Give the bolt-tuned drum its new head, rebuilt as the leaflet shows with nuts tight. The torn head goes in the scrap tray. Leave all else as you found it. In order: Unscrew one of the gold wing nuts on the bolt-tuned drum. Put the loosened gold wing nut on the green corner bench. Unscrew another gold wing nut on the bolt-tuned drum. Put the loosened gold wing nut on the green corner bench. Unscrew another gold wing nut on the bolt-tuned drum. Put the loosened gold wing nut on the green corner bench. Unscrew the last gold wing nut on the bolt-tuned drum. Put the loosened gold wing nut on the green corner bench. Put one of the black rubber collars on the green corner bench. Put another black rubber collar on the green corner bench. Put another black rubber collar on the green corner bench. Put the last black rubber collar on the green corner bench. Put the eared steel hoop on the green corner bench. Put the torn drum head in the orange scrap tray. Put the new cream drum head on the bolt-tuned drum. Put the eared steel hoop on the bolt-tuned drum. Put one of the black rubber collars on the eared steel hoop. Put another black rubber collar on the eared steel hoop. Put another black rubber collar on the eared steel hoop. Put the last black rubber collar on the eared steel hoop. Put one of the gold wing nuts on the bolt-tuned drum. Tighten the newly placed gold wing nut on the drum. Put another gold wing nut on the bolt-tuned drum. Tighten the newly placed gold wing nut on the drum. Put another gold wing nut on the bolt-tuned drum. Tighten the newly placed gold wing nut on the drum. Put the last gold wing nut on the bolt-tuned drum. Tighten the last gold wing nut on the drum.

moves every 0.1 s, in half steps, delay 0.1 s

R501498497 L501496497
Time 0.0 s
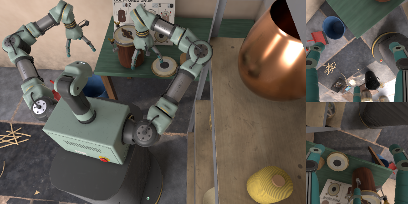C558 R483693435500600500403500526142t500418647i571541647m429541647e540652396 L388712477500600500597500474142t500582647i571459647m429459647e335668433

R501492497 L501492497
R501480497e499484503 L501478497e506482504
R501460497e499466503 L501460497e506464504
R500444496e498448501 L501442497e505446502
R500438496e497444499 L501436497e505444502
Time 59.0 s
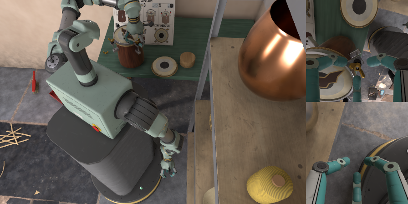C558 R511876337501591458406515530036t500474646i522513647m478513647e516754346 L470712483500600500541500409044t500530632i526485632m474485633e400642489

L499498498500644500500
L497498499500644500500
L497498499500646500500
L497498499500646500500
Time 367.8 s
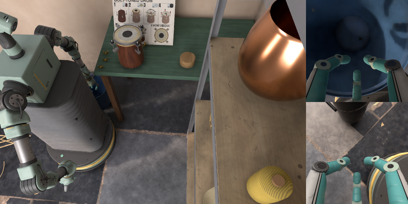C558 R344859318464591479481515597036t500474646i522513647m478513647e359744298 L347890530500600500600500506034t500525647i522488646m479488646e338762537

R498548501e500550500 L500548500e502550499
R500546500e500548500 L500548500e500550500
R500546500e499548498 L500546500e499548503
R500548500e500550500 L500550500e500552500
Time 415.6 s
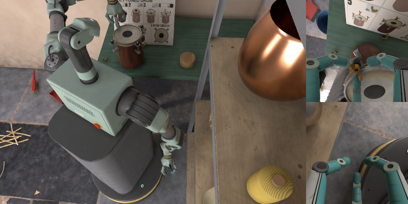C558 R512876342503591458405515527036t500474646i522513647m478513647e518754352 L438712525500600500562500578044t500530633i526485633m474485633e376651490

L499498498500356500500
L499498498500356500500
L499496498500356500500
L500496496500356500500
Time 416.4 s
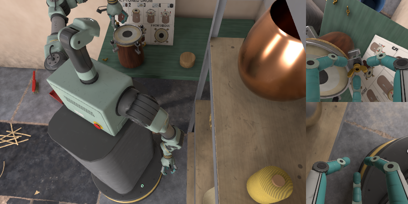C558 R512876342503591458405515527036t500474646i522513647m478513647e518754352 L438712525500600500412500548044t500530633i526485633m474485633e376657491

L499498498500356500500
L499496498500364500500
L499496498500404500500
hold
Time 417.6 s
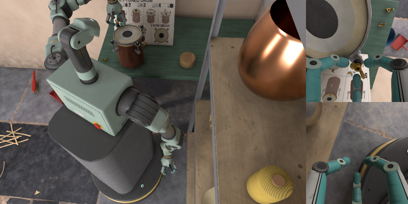C558 R512876342503591458405515527036t500474646i522513647m478513647e518754352 L438711525500600499417500444025t500519633i518489633m482489633e376660492

L501496497502522499500t500502499i498501499m502502499
L500496496500580500500t500500497i496503496m504503496
L502496495500624500500t500496495i493505493m507504493
L502498493500638500500t500489494i487508490m513508490
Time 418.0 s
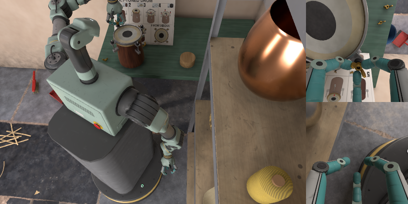C558 R512876342503591458405515527036t500474646i522513647m478513647e518754352 L438711525500600500403500474015t500518631i513491630m488493630e376659492

L500496494500640500500i488508492m511506493
L499496492500642500500i493506496
L498496494500642500500t500491495i493507495
L498498494500642500500m509505494
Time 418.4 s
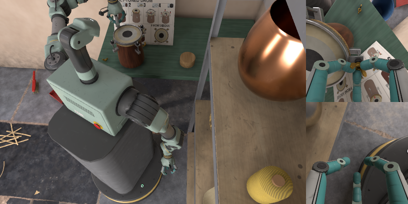C558 R512876342503591458405515527036t500474646i522513647m478513647e518754352 L438711525500600499417500555010t500516631i508492629m490495629e376656491

L496498495500640500500
L496498495500640500500
L495498498500640500500
L495498498500642500500
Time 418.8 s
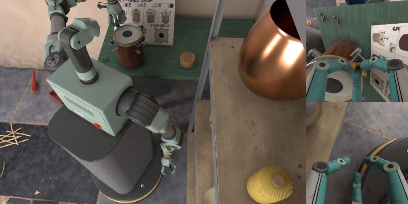C558 R512876342503591458405515527036t500474646i522513647m478513647e518754352 L438711524500600499486501599009t500516631i509492629m491494629e376653491

L496498500500642500500
L496498500500640500500
L496500501500640500500
L496500501502640499500
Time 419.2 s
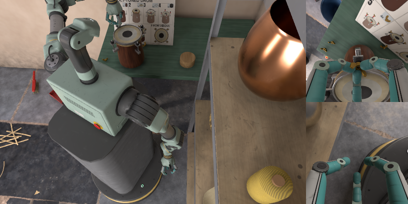C558 R512876342503591458405515527036t500474646i522513647m478513647e518754352 L437711524499600500565501576009t500516631i509492629m491494629e376650490

L499500503502642499500
L499500503500642500500
L501498502500642500500
L501500504500640500500
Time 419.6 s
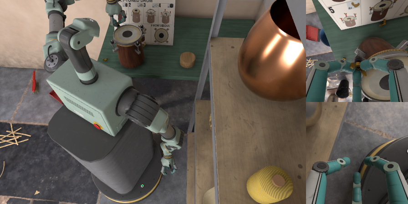C558 R512876342503591458405515527036t500474646i522513647m478513647e518754352 L436711525500600500600500501009t500516631i508492629m491494629e376648490

L503500503500640500500
L503500503500640500500i494508495m510506493
L504500500500642500500
L504500500500642500500
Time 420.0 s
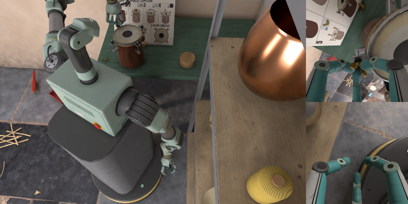C558 R512876342503591458405515527036t500474646i522513647m478513647e518754352 L437711526500600500567500426009t500516631i508492629m490495629e376646489

L506500500500642500500
L506500498500634500500
L506500498500594500500
L503500497500548500500
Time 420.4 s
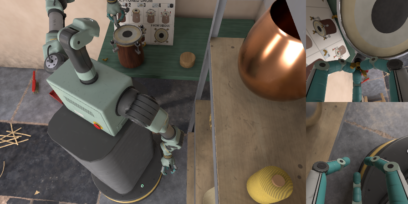C558 R512876342503591458405515527036t500474646i522513647m478513647e518754352 L437711526500600500495500400009t500516631i508492629m490495629e377645489

hold
hold
hold
L502500495500496500500t500495497i497504497m505503496
L502500495500494500500t500500499i499500500m501500500
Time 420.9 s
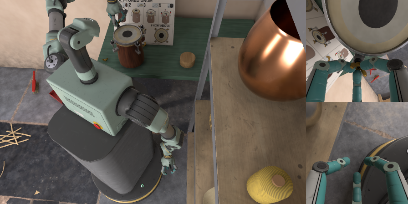C558 R512876342503591458405515527036t500474646i522513647m478513647e518754352 L437711526500600500489500401009t500516631i508492629m490495629e377645489

L502500493500492500500t500502500i501499500m499499500
L501500491500482500500t500503500i503499500m498499500
L501498491500444500500t500504500i505499500m496498500
L502498493500402500500t500508500i511496501m491495501
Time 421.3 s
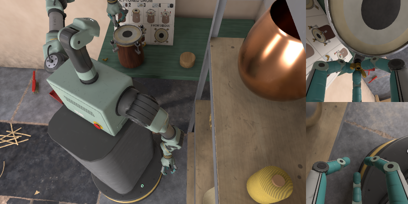C558 R512876342503591458405515527036t500474646i522513647m478513647e518754352 L437712525500600500501500400015t500519631i509490629m489493629e377645489

L500496494500370500500t500511502i518493503m484491502
L500496496500360500500i516494503m486492503
L499496496500358500500t500505501i509497502m491495502e505504502
L499498498500358500500i503500501
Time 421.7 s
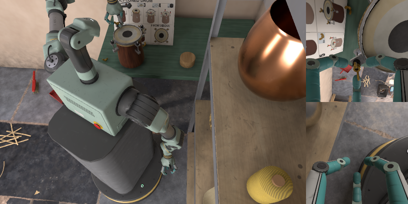C558 R512876342503591458405515527036t500474646i522513647m478513647e518754352 L438711525500600500572500431044t500530633i526485632m474485632e377646490

L499498498500356500500m500500501
L499498498500356500500
L499496498500356500500i499500500
L499496498501358502500
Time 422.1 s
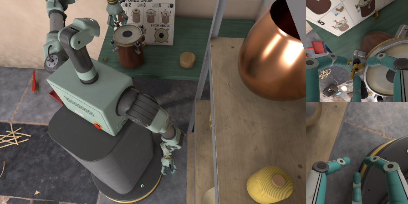C558 R512876342503591458405515527036t500474646i522513647m478513647e518754352 L438711525500600500599500511045t500530633i526485632m474485633e376648490

L499498496501358502500
L501498497500358500500
L501496497500358500500
L501496497500358500500
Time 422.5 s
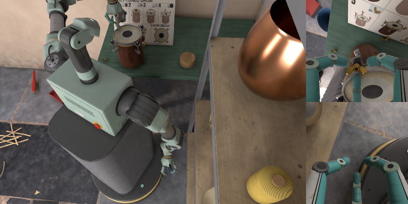C558 R512876342503591458405515527036t500474646i522513647m478513647e518754352 L438711525500600500557500582044t500530633i526485632m474485633e376650490

L499496496501358502500
L499498496500358500500
L499498498500358500500
L499498498500356500500
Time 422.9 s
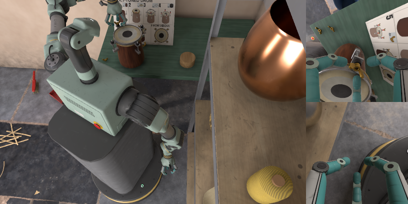C558 R512876342503591458405515527036t500474646i522513647m478513647e518754352 L437712525500600499475501597044t500530633i526485632m474485633e376653491

L501496497501356502500
L500498496500356500500
L501498497500358500500
L499498498500358500500
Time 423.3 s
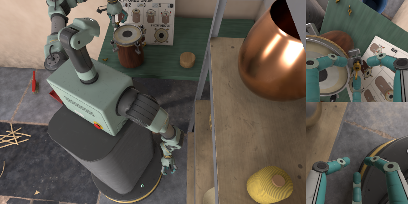C558 R512876342503591458405515527036t500474646i522513647m478513647e518754352 L438712525500600499410501544044t500530633i526485632m474485633e376656491

L499496498500358500500
L499496496500358500500
L499496496500358500500
L499498498500366500500
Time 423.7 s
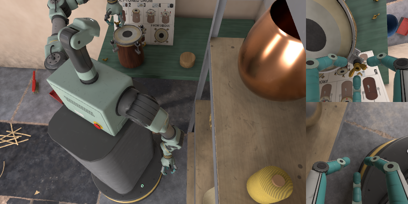C558 R512876342503591458405515527036t500474646i522513647m478513647e518754352 L437711525501600500408500461044t500530633i526485632m474485633e375659492

L501498497500404500500
hold
hold
hold
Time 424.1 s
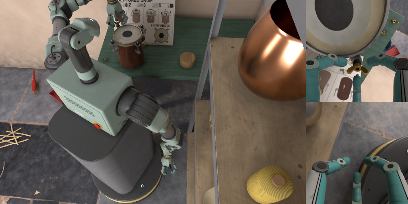C558 R512876342503591458405515527036t500474646i522513647m478513647e518754352 L438712525501600500432500426044t500530633i526485632m474485633e376661492

hold
L499496496500502500500t500490500i493504500m507505500
L500496496501504502500t500487500i490506500m511506500
L500496496501506502500t500488500i490506500m511506500
L500496496500514500500t500491500i490506500m510506500
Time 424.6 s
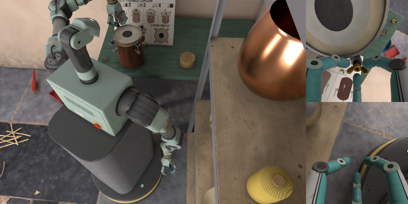C558 R512876342503591458405515527036t500474646i522513647m478513647e518754352 L438711525500600500431500428024t500519633i518490633m482490633e376661492

L499496496500552500500t500501498i497502498m503502497
L499496496500596500500t500501500i498501500m503502500
L497498497502630499500t500498500i498501500m501500500
L497496497500640500500m500500501
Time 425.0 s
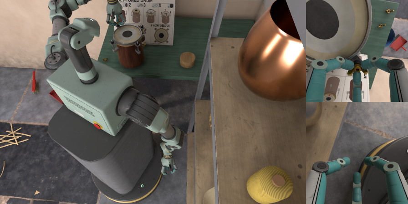C558 R512876342503591458405515527036t500474646i522513647m478513647e518754352 L438711524500600500406500466016t500517633i513492632m486492633e376659492

L497498499500642500500t500499499i499501499m502501498
L497498499500644500500t500497497i495503496m507505495
L500498500500644500500t500493494i490506492m513508491
L497498499500644500500t500491493i489506491m514509489
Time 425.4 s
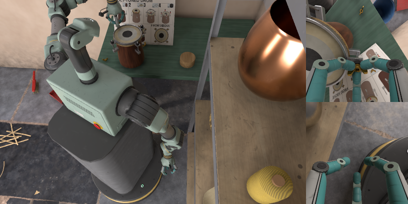C558 R512876342503591458405515527036t500474646i522513647m478513647e518754352 L437712525500600500413500549011t500515631i510495630m488492632e375656491

L497496499500642500500m513508490
L497496499500642500500t500493495
L498496501500642500500i490504493
L498496501500644500500
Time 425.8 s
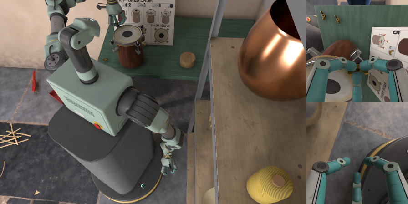C558 R512876342503591458405515527036t500474646i522513647m478513647e518754352 L437712525500600499480500598010t500514631i510496630m488493632e375653491

L498496501500644500500
L500496500502644499500
L500496500502642499500
L500496500502644499500
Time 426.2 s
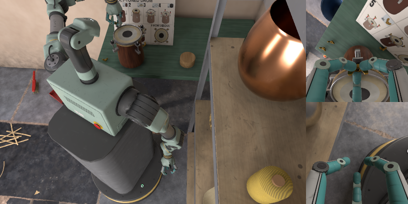C558 R512876342503591458405515527036t500474646i522513647m478513647e518754352 L437712525500600500562500579010t500514631i510496630m488493632e375650490

L502496499500644500500
L502496499500644500500
L502496499500642500500
L501496497502642499500
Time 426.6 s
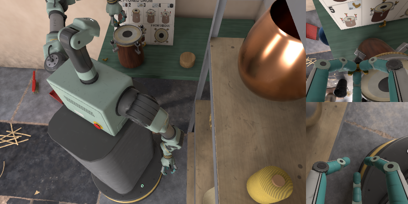C558 R512876342503591458405515527036t500474646i522513647m478513647e518754352 L437712526500600500600500504010t500514631i510496630m488493632e376648490

L501496497502644499500
L502496495500644500500
L502496495500644500500
L500496496500642500500
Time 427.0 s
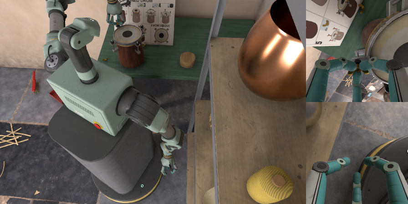C558 R512876342503591458405515527036t500474646i522513647m478513647e518754352 L437712526500600500568500427010t500514631i510496630m488493632e377646490

L500496496500642500500
L500496494500636500500
L498496494500596500500
L499496496
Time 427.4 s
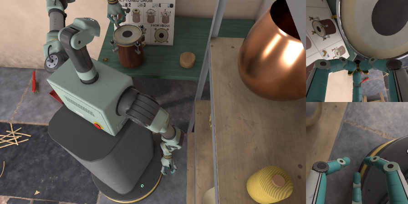C558 R512876342503591458405515527036t500474646i522513647m478513647e518754352 L438712525500600500495500400010t500514631i510496630m488493632e377645489

L499496496499514498500
hold
hold
L497496497500496500500t500494496i493503495m510505493
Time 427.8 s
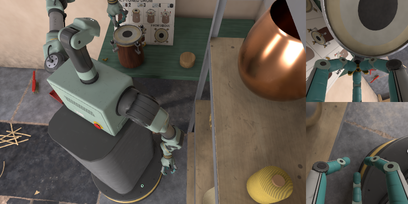C558 R512876342503591458405515527036t500474646i522513647m478513647e518754352 L438712525500600500489500401010t500514631i510496630m488493632e377645489

L497496497500494500500t500498499i497501499m504502498
L496496495500492500500t500501500i501500500m499500500
L496496495500482500500t500502500i502499500m498499500
L496496495500444500500t500504500i503498500m497499500
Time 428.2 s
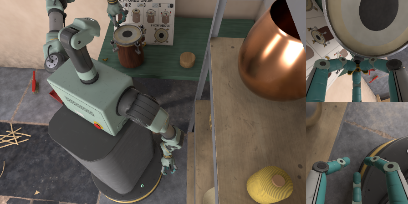C558 R512876342503591458405515527036t500474646i522513647m478513647e518754352 L438712525500600500493500400013t500515631i512495631m487492632e377645489

L497498497500400500500t500505500i503498500m496499500
L497498499500366500500t500513501i512492501m489494500
L497498499500356500500t500512502i515489501m489494500
L498498501500354500500i515487501e503504501
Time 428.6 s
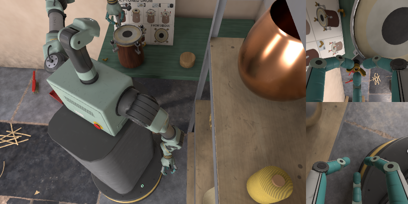C558 R512876342503591458405515527036t500474646i522513647m478513647e518754352 L437712525500600500558500418035t500527632i522491631m478488632e376646489

L497498499500354500500i510489501
L499496498500354500500t500501500i502497501
L500496496500354500500i497502501
L501498497500354500500
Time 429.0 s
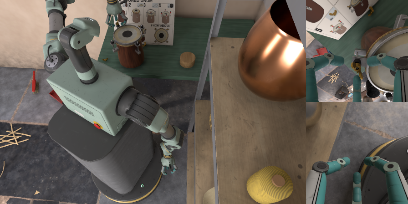C558 R512876342503591458405515527036t500474646i522513647m478513647e517754352 L437712525500600500600500492047t500530633i530482633m474485632e376647490

L501498497500354500500i496503500
L499498498501354502500
L499496496501354502500i499501500
L499496498501354502500
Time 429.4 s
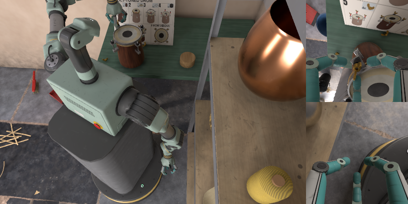C558 R512876342503591458405515527036t500474646i522513647m478513647e517754352 L437712525500600500569500572044t500530633i526485633m474485632e376649490

L500496496500354500500
L499498498500354500500
L501498497500356500500
L499498498500356500500
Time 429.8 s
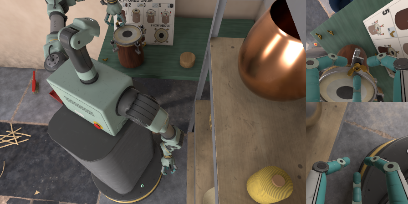C558 R512876342503591458405515527036t500474646i522513647m478513647e517754352 L437712525500600500489500599044t500530633i526485633m474485632e376652491

L500498496500354500500
L499496496500354500500
L500498496500354500500
L499496498500354500500
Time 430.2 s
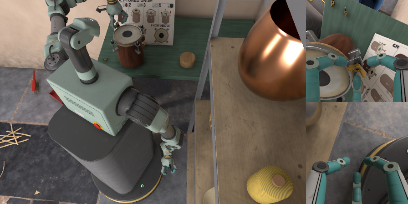C558 R512876342503591458405515527036t500474646i522513647m478513647e517754352 L437712525500600499416501555044t500530633i526485633m474485632e375655491

L499498498501354502500
L499496498500354500500
L501498497500362500500
L501496497500404500500
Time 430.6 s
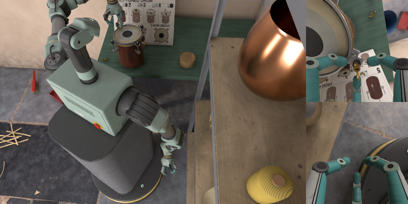C558 R512876342503591458405515527036t500474646i522513647m478513647e517754352 L437712525500600500404500471044t500530633i526485633m474485632e375659492

L499498498500452500500
L499496498500486500500
hold
hold
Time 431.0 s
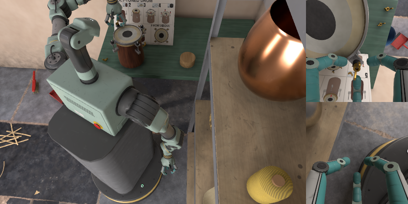C558 R512876342503591458405515527036t500474646i522513647m478513647e517754352 L437712525500600500413500451044t500530633i526485633m474485632e375660492

L499496498500488500500t500498500i496502500m503502501
L500496500500472500500t500490500i489506500m510506501
L500496500500460500500t500487500
L499498498500468500500t500488500i489506500m511506500
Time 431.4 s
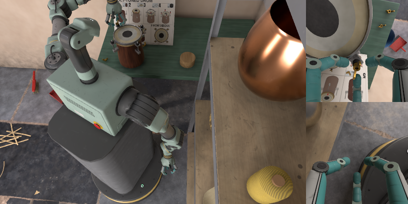C558 R512876342503591458405515527036t500474646i522513647m478513647e517754352 L437712525500600500420500440027t500522633i518489633m481489633e376660492

L501498497500520500500t500491500i495503500m505503500
L500498496500580500500t500499500i496503500m505503500
L501496497502624499500t500498499i499501499m501500499
L503496497502640499500t500500498i496502497m505501496
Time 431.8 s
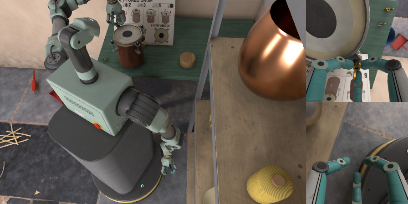C558 R512876342503591458405515527036t500474646i522513647m478513647e517754352 L437712526500600500405500468016t500516633i514492633m485493634e376659492

L502496495500642500500t500495496i491505493m511504493
L502496495500644500500t500492494i486508489m515507489
L500496496500644500500i486508490m515506490
L500494496502644499500t500492496i486509490m512504493
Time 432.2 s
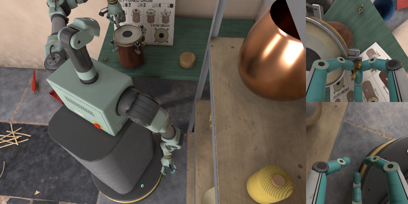C558 R512876342503591458405515527036t500474646i522513647m478513647e517754352 L438712525500600499414501551010t500513630i512492632m488497631e376656491

L500494496502642499500m512503493
L500494496502642499500t500493496i487510490m512502493
L500496494500642500500t500494496i489509491m511501494
L500496494500644500500t500496497i491508493m509500495
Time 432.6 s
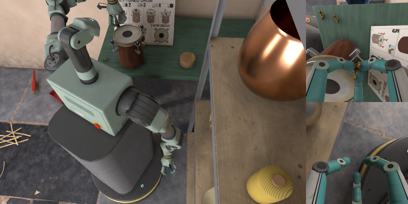C558 R512876342503591458405515527036t500474646i522513647m478513647e517754352 L438712525500600500482500598010t500513631i511492632m488497631e376653491

L500496494500644500500t500497498i493508494m508499497
L498496494500642500500i494507495m507498498
L499496496502642499500t500498498m506497498
L497496497502642499500
